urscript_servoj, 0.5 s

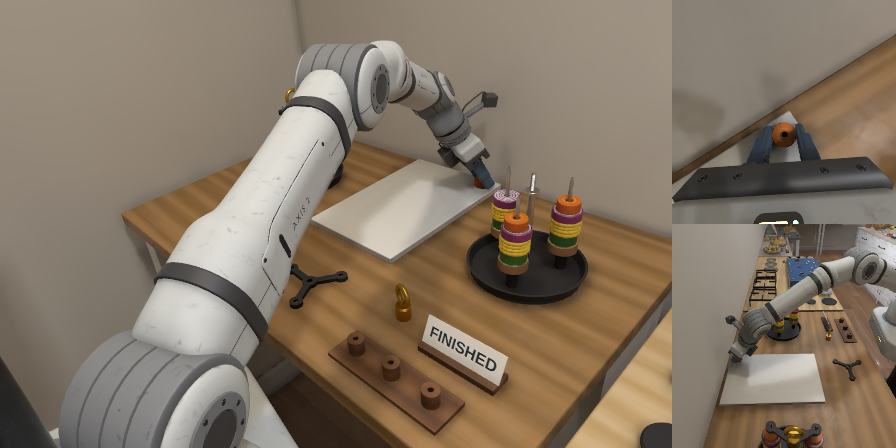R joints -33 64 52 -31 48 -113, 776 359 891, 48 -15 -87, -29 -96 0, 32. Torso joints 500. Base. Camera 72 -319 1393, 39 76 -52, 85 -52 -11
servoj([-0.5713, 1.1147, 0.9066, -0.5363, 0.8424, -1.9659])
rq_move(180)
set_torso([0.500])
set_base([0.000, 0.000, 0.0000])

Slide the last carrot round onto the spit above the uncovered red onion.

servoj([-0.5649, 1.0052, 0.9877, -0.5346, 0.8885, -1.9383])
rq_move(189)
